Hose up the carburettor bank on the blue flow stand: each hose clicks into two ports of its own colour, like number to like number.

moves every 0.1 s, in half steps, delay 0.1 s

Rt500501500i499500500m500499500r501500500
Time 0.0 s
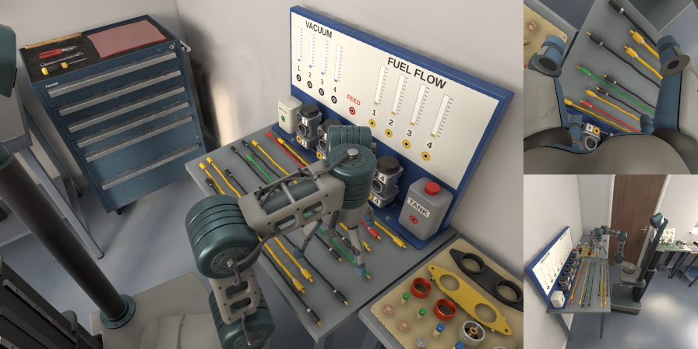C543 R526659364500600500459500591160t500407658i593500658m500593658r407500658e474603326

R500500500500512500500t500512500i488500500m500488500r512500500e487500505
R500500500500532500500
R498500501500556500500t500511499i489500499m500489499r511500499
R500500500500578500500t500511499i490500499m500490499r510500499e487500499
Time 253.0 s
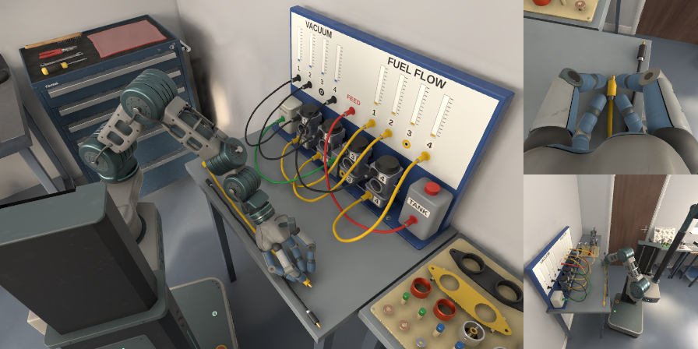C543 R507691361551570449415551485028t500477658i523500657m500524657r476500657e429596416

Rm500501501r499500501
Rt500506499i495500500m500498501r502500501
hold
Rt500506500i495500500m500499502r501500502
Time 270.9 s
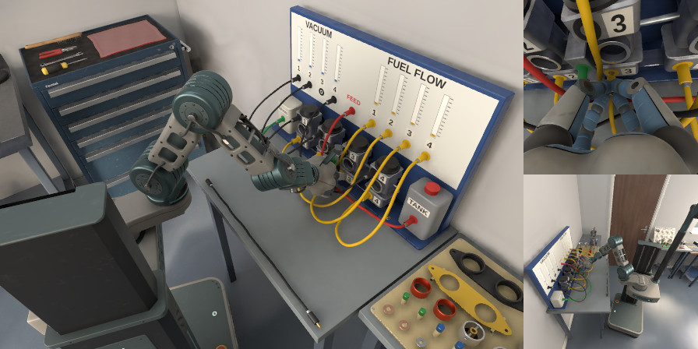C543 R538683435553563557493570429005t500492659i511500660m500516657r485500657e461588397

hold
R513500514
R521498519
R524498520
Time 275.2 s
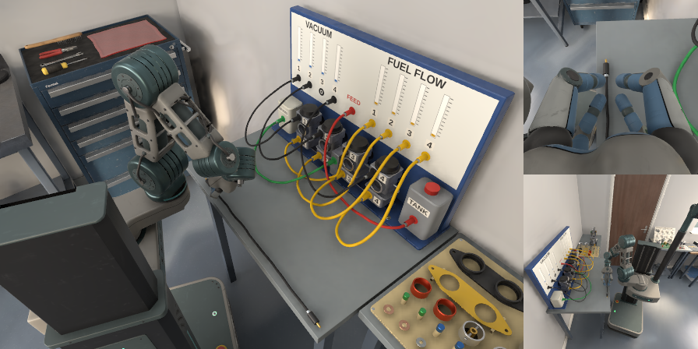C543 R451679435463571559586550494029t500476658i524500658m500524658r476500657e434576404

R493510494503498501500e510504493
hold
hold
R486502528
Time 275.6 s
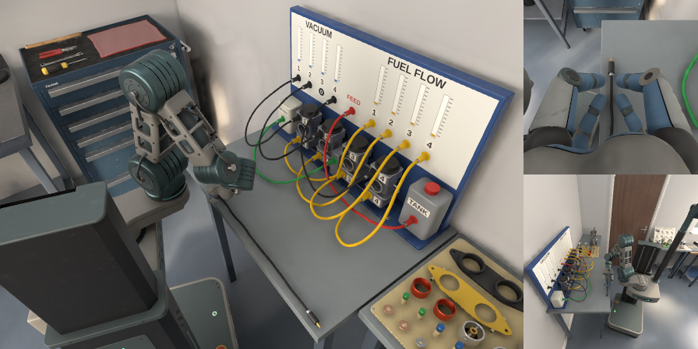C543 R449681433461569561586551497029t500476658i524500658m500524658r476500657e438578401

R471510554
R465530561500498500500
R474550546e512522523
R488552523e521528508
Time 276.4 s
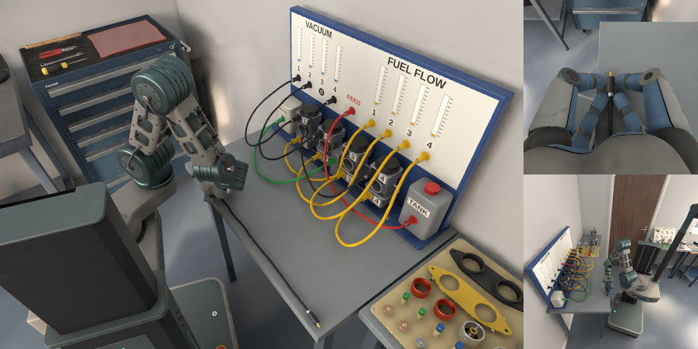C543 R442693445460569561586551498024t500476658i524500658m500519656r481500655e440584407

hold
R500504500t500506500i495500500m500499502r500500502
Rt500506500i495500500m500498502r501500502
Rt500506500i495500500r501500502
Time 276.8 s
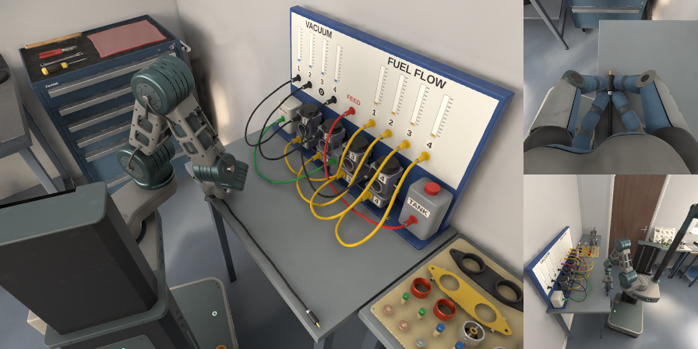C543 R442693445461569560586551498015t500482658i519500658m500516656r484500656e440584407

Rt500506500i495500500m500500501r502500502
Rt500506500i494500500m500502501r501500501
Rt500506499i494500499m500502500r498500500
Rt500506499i494500499r498500500
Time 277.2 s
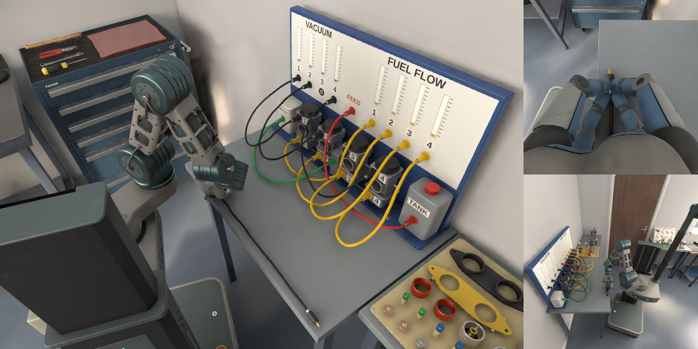C543 R442693445461569560586551498007t500489658i513500658m500515657r485500657e440584407

Rt500506499i494500499
Rt500501499i494500499
Rt500501499i493500499m500502501
Ri492500499
Ri491500498
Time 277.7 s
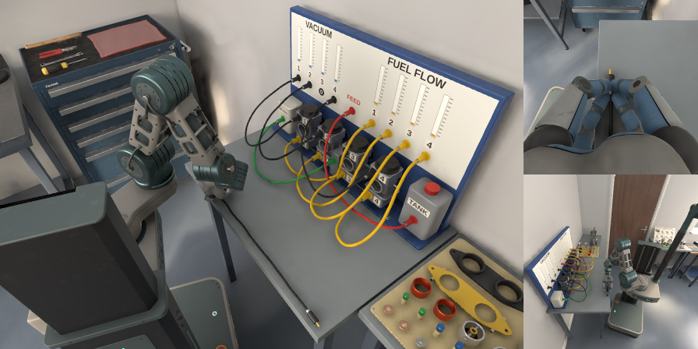C543 R442693445461569560586551498006t500490658i511500659m500515657r485500656e440584407

Rt500508496i488500493m500493497r506500497
hold
hold
hold
R501472502
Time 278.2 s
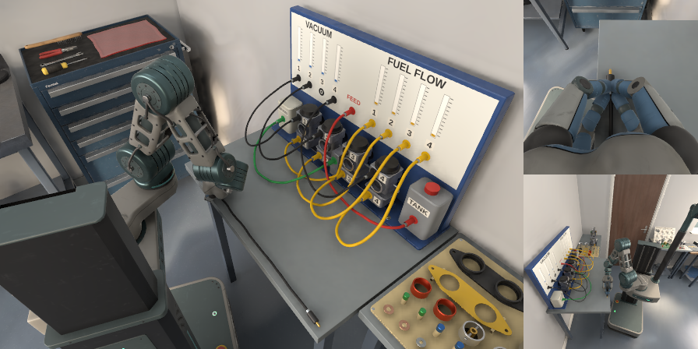C543 R442693445461569560586551498005t500490658i510500659m500515656r485500656e440584407

R501440502e441478529
R504416500e424474536
R511404500497504499500
R537402500496510500500t500501499i496500498m500502501r502500501
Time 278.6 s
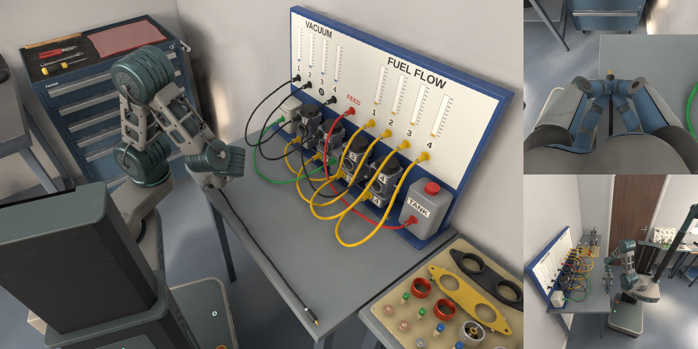C543 R443680445461570560586550497005t500491658i510500659m500515657r485500656e430580412

R561408500492516501500
R579416501489522500500t500505498i491500496m500497499r503500499
R585422505488528498500t500508496i486500493m500491496r508500496
R587428515488536497500t500509496i485500492m500489495r509500495
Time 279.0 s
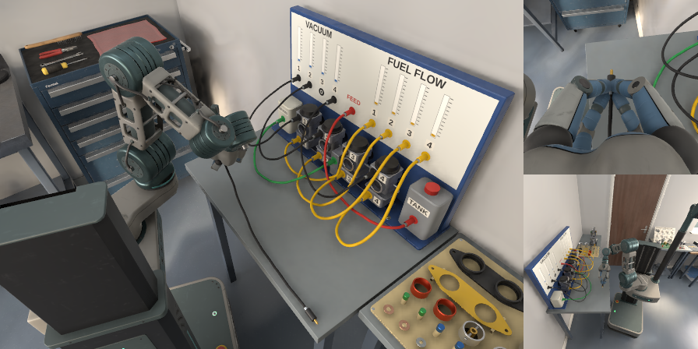C543 R457661446470576558586548481007t500490658i510500659m500516657r485500658e424577415

R588434528487546495500t500509496i485500492m500489495r509500495
R580444540489554494500t500507497i488500494m500493497r506500497
R570454548491560493500
R564462553494562492500
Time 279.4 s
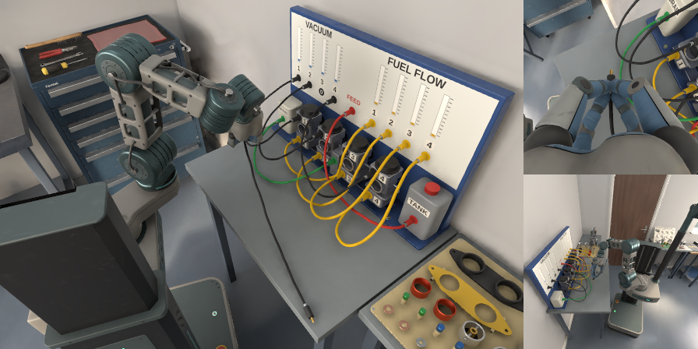C543 R474649452492582557575542449005t500491658i510500659m500515657r486500657e422576417

R562466554498564490500
R562468554502564488500
R562468554505562487500
R563470556512562486500
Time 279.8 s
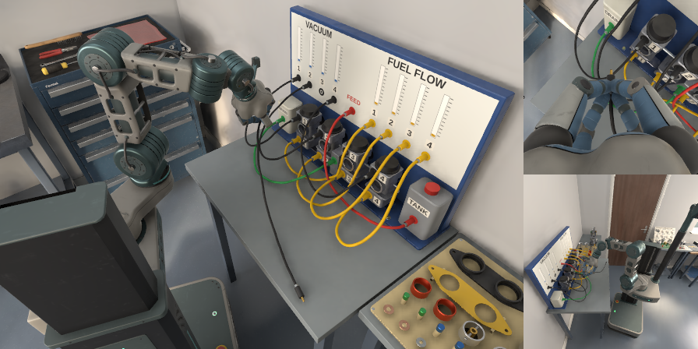C543 R490641466526582552544538418005t500491658i510500659m500515657r486500657e408575426

R567474556515562485500
R575488559519558483500
R582500561521554482500
R585516557520546485500
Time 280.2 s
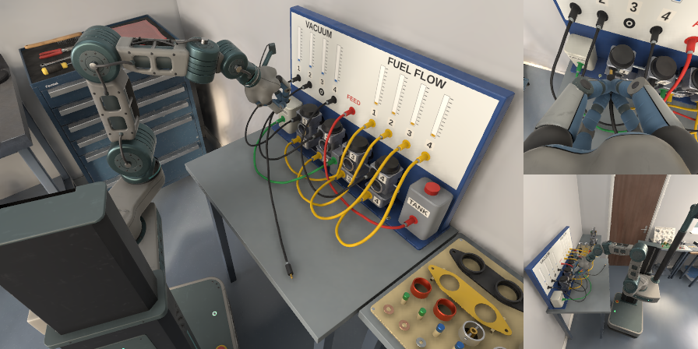C543 R504639476550573546515545412005t500491658i510500659m500515657r486500657e404575429

R581524553519534488500
R566524544511520491500
R550516531506512493500
R528506519
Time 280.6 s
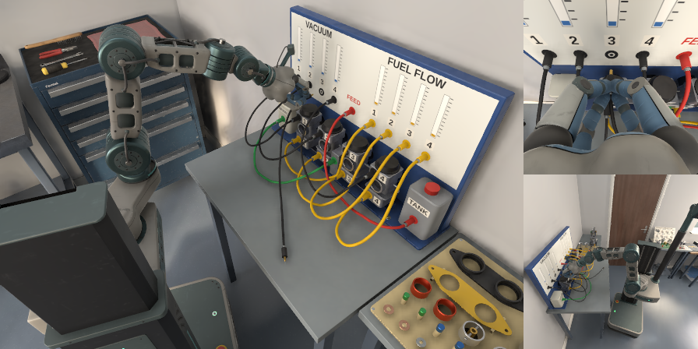C543 R519643487564565541500553415005t500491658i510500659m500515657r486500657e413577435

hold
hold
hold
hold
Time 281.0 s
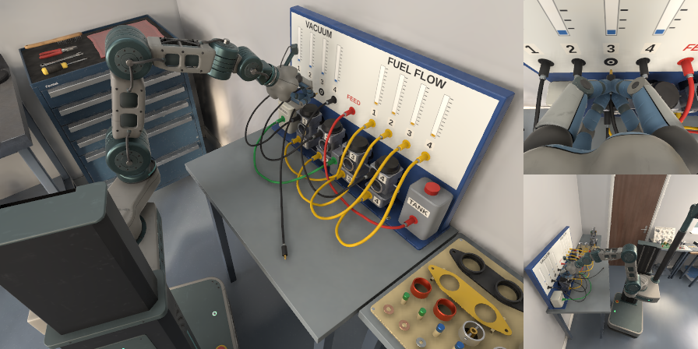C543 R521643488565564541500554416005t500491658i510500659m500515657r486500657e416578437

R510498504499496503500
R521498508498494505500
R524500510498496505500
R518500512
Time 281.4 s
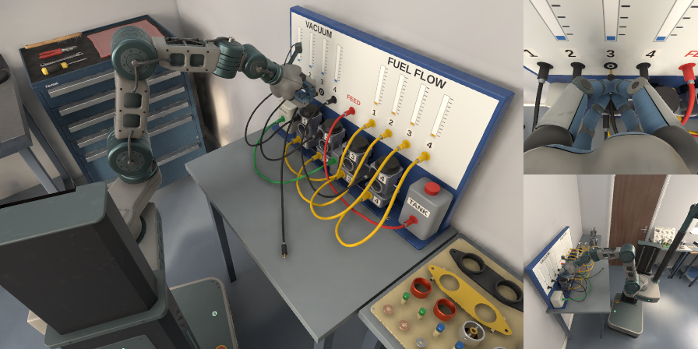C543 R524643490563566542500553415005t500491658i510500659m500515657r486500657e419579437

R514500512
R515498509
R511498506
hold
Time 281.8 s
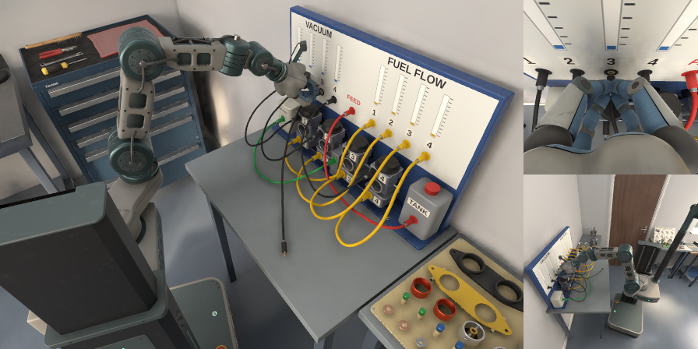C543 R527643491562567542500553415005t500491658i510500659m500515657r485500657e423580438

hold
hold
R515500509
R521500515
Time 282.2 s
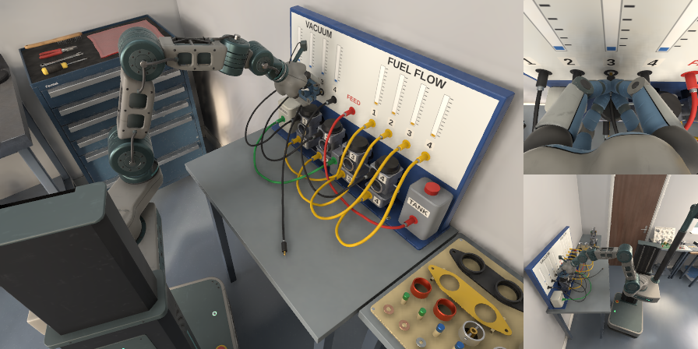C543 R527643492562567542500553415005t500491658i510500659m500515657r485500657e423580438

R526500515
R529498516
R527500517
Rr507500497
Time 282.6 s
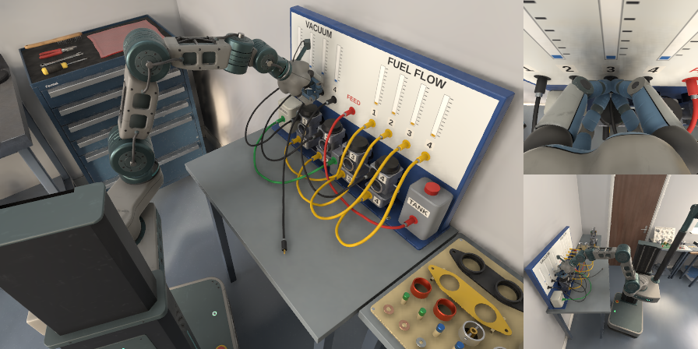C543 R529643493561568541500552415006t500491658i510500659m500515657r484500657e426581439

R518502512
hold
R515502511
R506500504t500502498i494500496m500496498r504500498
R497498499t500493499i505500498m500503500r498500500
R497496497t500487499i512500498m500507500r493500500
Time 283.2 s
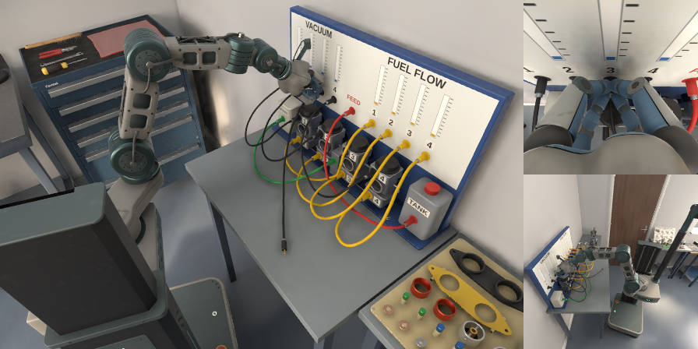C543 R529643493562567541500553415007t500490658i511500659m500516657r484500657e425581438

R497492497t500488500i512500499m500508501r493500501
R491484493500500500500t500492500
R479474487m500503500r498500500
R459464474501506506500
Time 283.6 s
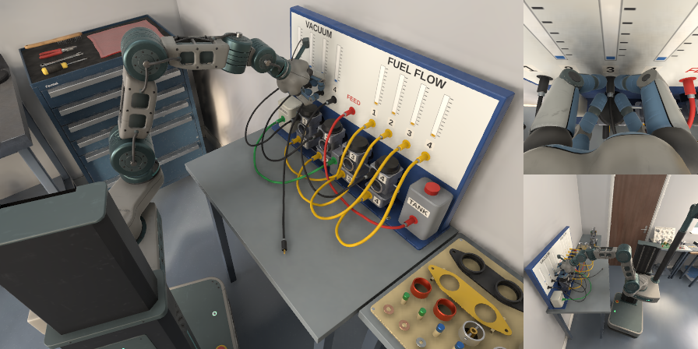C543 R528641492562566542500553415026t500478658i522500658m500523658r477500658e423580438

R435462460501514513500
R415476449502524521500
R407496440503534527500
R418508429503542533500
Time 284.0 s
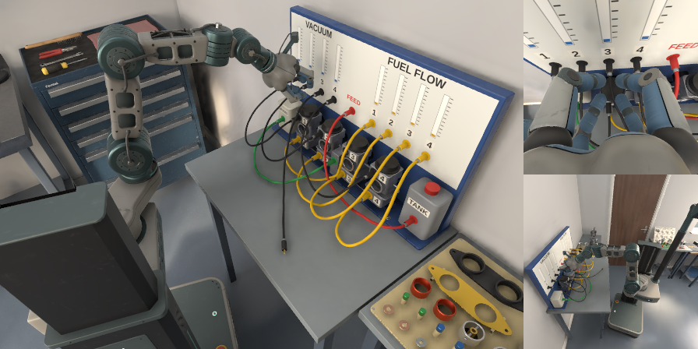C543 R516634484560571537488553416028t500477657i523500658m500524657r477500657e410576434

R437514418502546536500
R459516413504550535500
R477520410503552533500
R488520410502554530500
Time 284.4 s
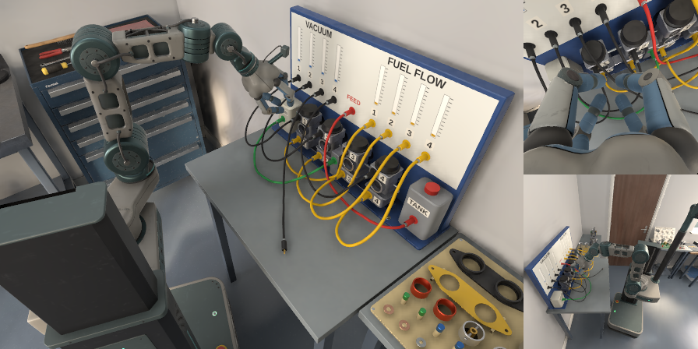C543 R501637465550585519446547430028t500477657i523500658m500524657r477500657e401575431

R494522409501554528500
R494522409499556524500
R496522408499556522500
R495520411495556519500
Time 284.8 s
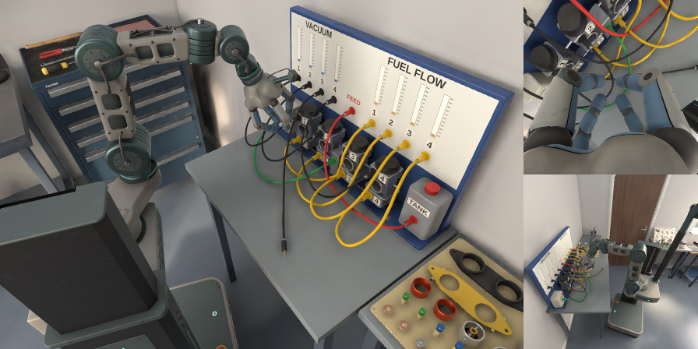C543 R500642447539592504419536454028t500477657i523500658m500524657r477500657e404575431

R496520408494556518500
R495522411491558515500
R495522411488558512500
R496522413487558510500
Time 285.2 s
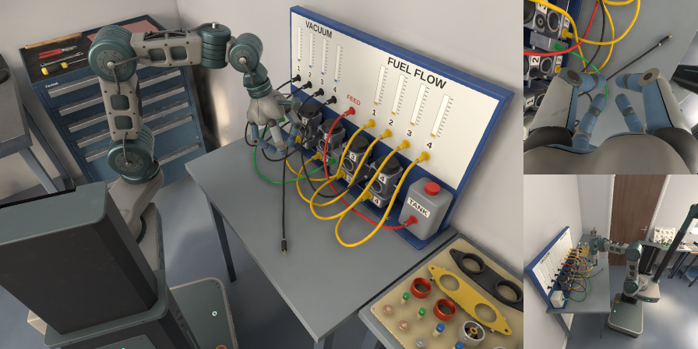C543 R499646428525596488403524491028t500477657i523500658m500524657r477500657e412576431

R496526415483556507500
R496536424477554503500
R495550437474552500500
R497564458468546496500e560544533
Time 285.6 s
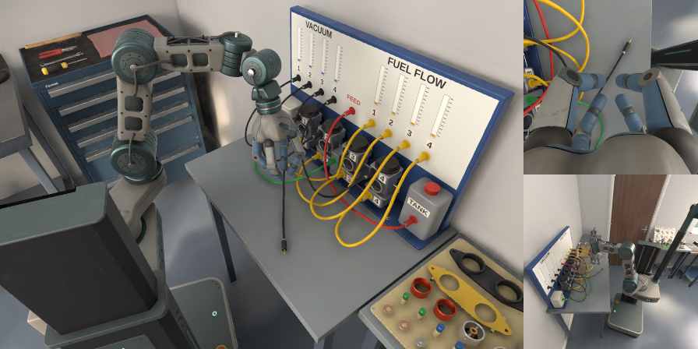C543 R498652409511595469406520528028t500477657i523500658m500524657r477500657e423579432

R502574473463540494500e558580554
R501586493459534491500e551618565
R501594502459530489500e547646565
R498588505461524490500e539646557
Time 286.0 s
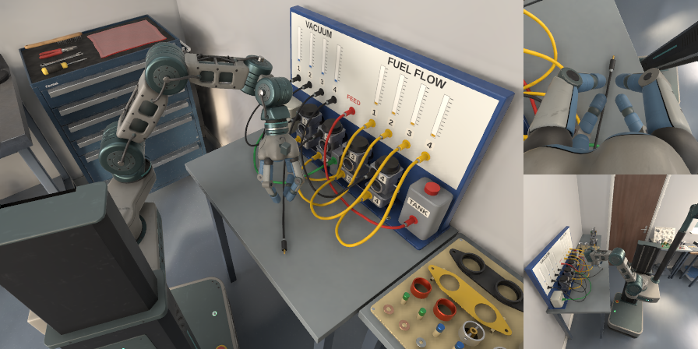C543 R498666402502584446420534549028t500477657i523500658m500524657r477500657e435594441

R498572505468516492500e531620543
R497546503480510493500e515580526
R499520503
R500504500497500499500
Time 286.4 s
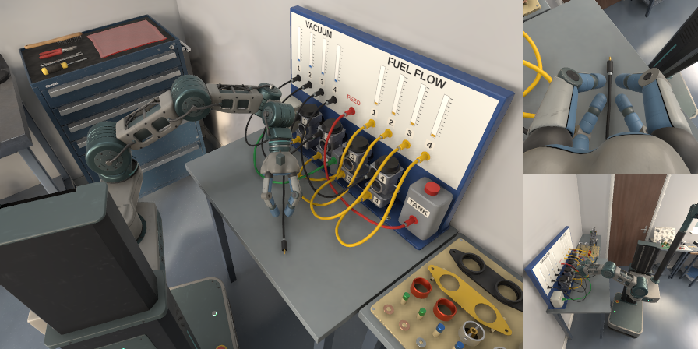C543 R498681403499571429430550551028t500477657i523500658m500524657r477500657e441619450

hold
hold
R499500487
R499502468
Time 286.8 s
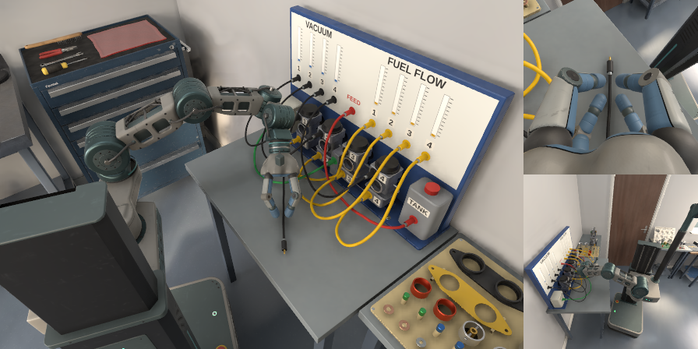C543 R498681403499570428430551550028t500477657i523500658m500524657r477500657e441620450

R501508445
R500518433
R500532444
R499542472500500500500
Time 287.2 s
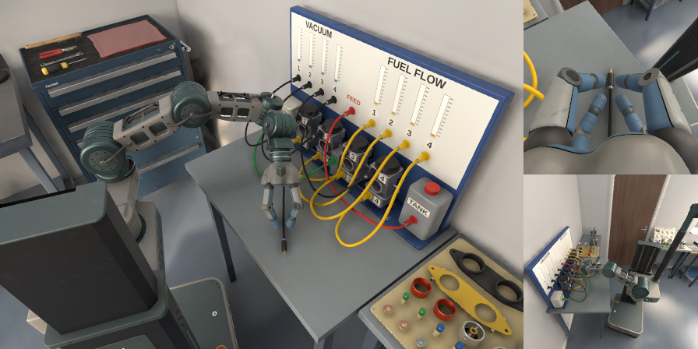C543 R498683392499570428430551550028t500477657i523500658m500524657r477500657e441620445

R499542494
R500536500
R499524498
R501510502500500500500
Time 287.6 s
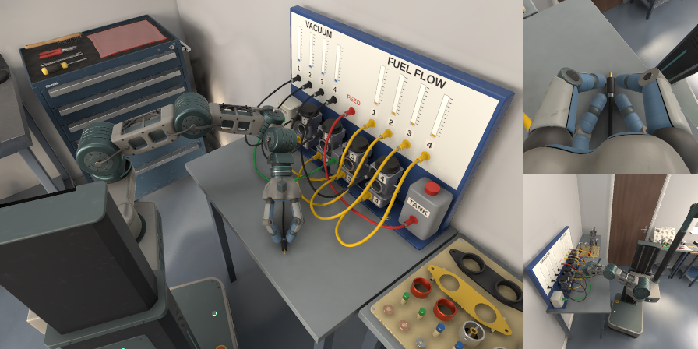C543 R498692389499570428430551550028t500477657i523500658m500523657r477500657e441627443

Rt500505500i494500499m500499501r502500501
Ri494500500m500499502
Rt500505500r501500502
Rt500505500i495500500m500499502r502500502
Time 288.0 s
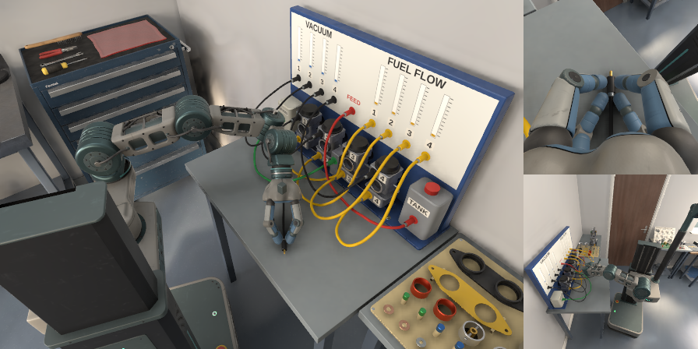C543 R498693389499570428430551550019t500480657i519500657m500518656r482500656e441629443

Rt500505500i494500499m500498501r502500501
Rt500505500i494500500m500498501r503500501
Rt500505500i495500500m500497501r504500500
Rt500505500i495500500m500496500r505500500
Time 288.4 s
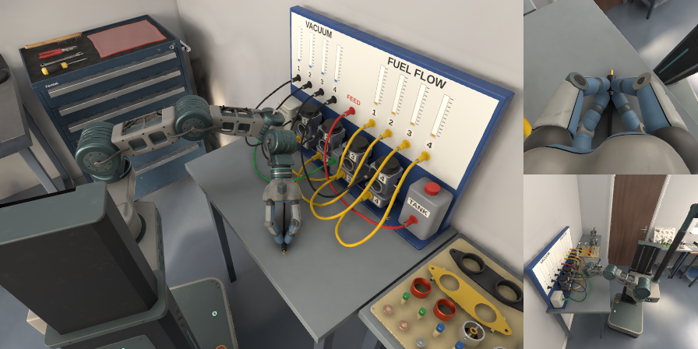C543 R498693389499570428430551550011t500486657i513500657m500516657r485500657e441629443

R499504498t500505500i495500500m500495500r500500499
Rt500506500i494500500m500500499r500500499
Rt500507499i493500499m500500499
Rt500508499i492500499
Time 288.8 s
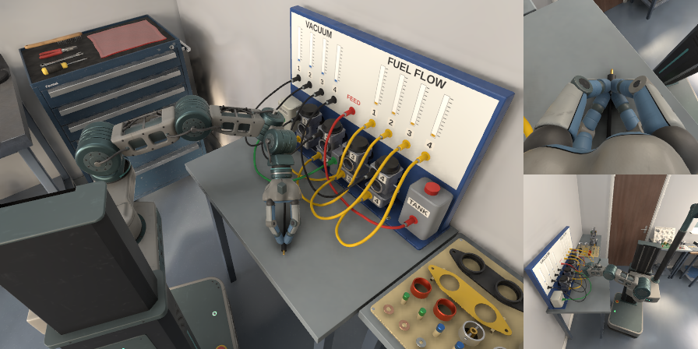C543 R498693389499570428430551550006t500489659i511500659m500515658r485500658e441629443

Rt500509495i487500493m500491496r508500496
Rt500510494i486500492r509500496
Rt500510494i486500492m500490496r510500496
hold
hold
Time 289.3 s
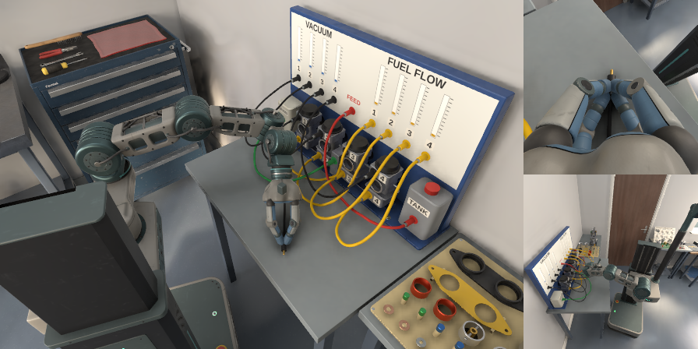C543 R498693389499569428430551550005t500491659i510500660m500514657r486500657e441629443

R500472500
R500442500
R499414503
R499404509503496503500
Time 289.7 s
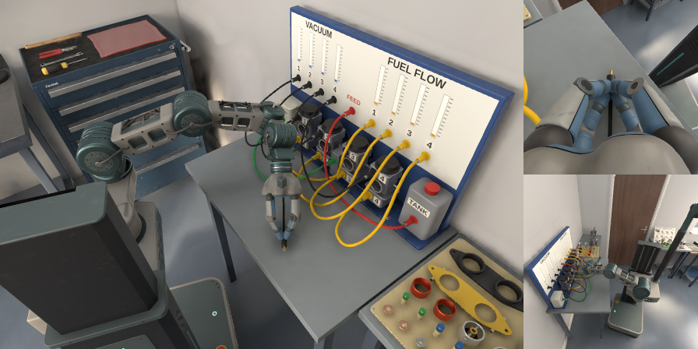C543 R498685389499570428430551550005t500491659i510500660m500514658r486500657e441625443

R500396522511486506500
R503396538518474512500e471404499
R502404551523462514500e462398499
R506418556526456515500
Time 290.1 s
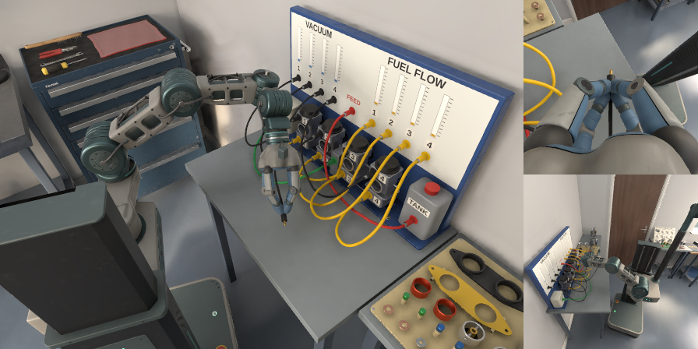C543 R499663395504576435421542544005t500491659i510500660m500514658r486500657e438609443

R510440554528450514500
R515462550526446511500
R518480547525444507500
R519490544522444506500
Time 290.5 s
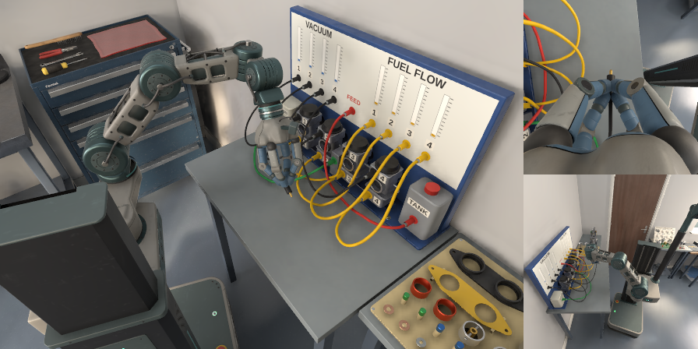C543 R501653407517588455405527517005t500491659i510500660m500514658r486500657e428596441

R522498543520442502500
R522500543518440497500
R520500542518440492500
R522500541516440491500
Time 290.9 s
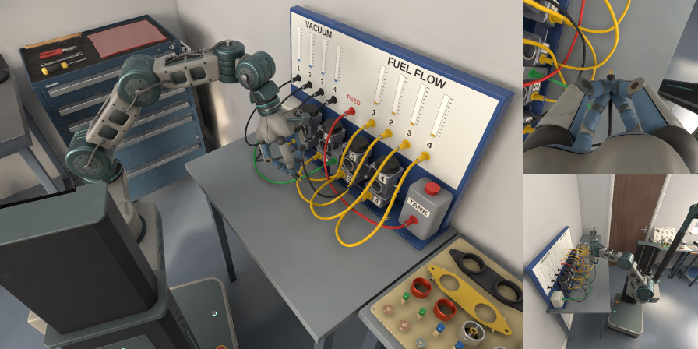C543 R506652418532593480407527475005t500491659i510500660m500514658r486500657e415596433

R523502540514442487500
R524502542512442482500e466492451
R521502543510442478500e474474463
R521502545510442476500e485470474
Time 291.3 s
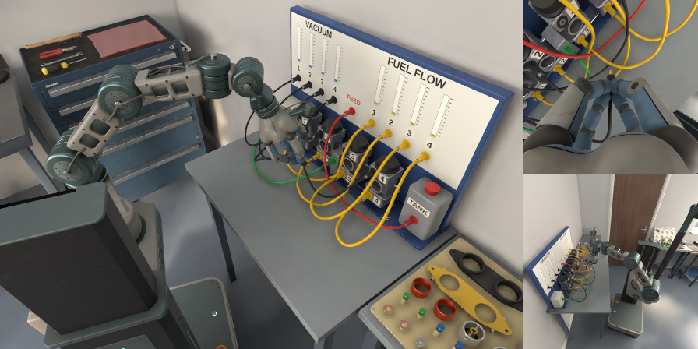C543 R511652428545589503429538441005t500491659i510500660m500514658r486500657e409594424

R524504542508444473500e494474481
R527504538505444470500e505480485
R530506535503446466500e513488486
R536508528502450464500e526496485
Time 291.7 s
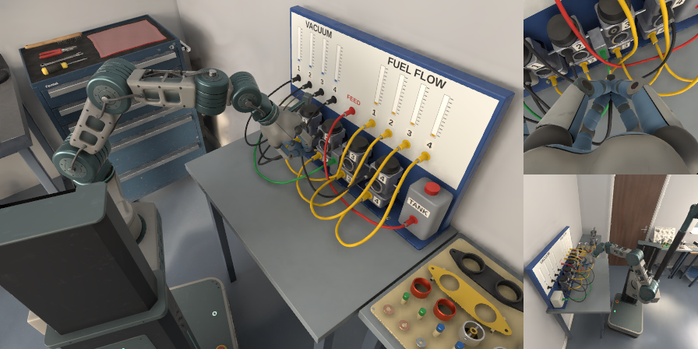C543 R515652436555580524462550422005t500491659i510500660m500514658r486500657e409590422

R541510515500456465500e538504482
R547516504499462468500e550512479
R547532487501476476500e557520476
R543542473502488488500e555524477
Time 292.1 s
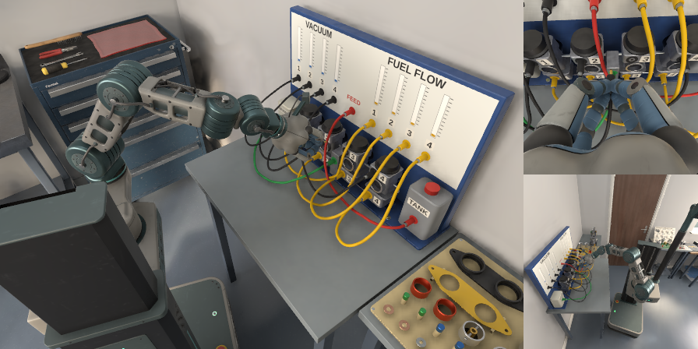C543 R525655439563565542501554416005t500491659i510500660m500514658r486500657e419592418

R540536466e551530476
R536520463e541526478
R520508476e523510488
R507502491e505504496
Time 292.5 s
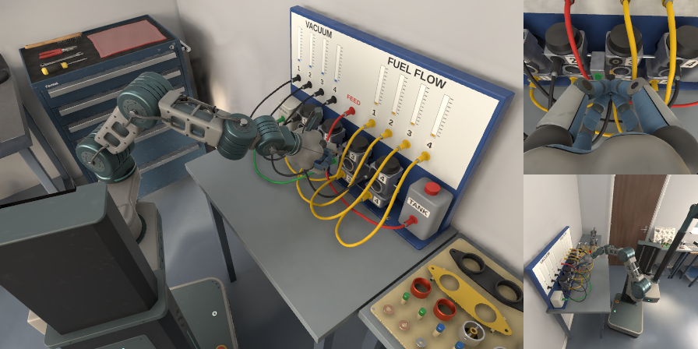C543 R532660433563564544503554416005t500491659i510500660m500514658r486500657e426596415

R500500500501500497500e499502498
hold
hold
R500500500
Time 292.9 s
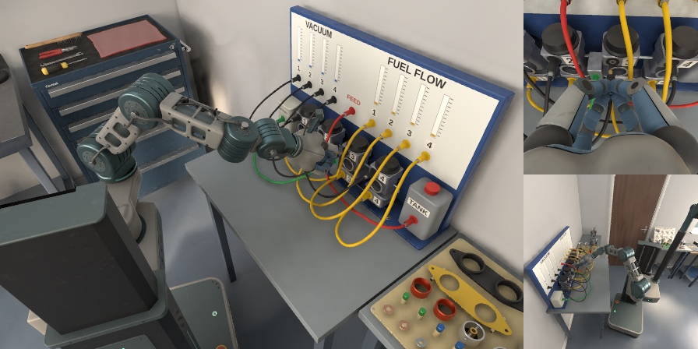C543 R532660433563563544504555416005t500491659i510500660m500514658r486500657e427596414

R501500502
R511500506497502503500
R520500511496504506500
R521500513498504505500
R517500510499502503500
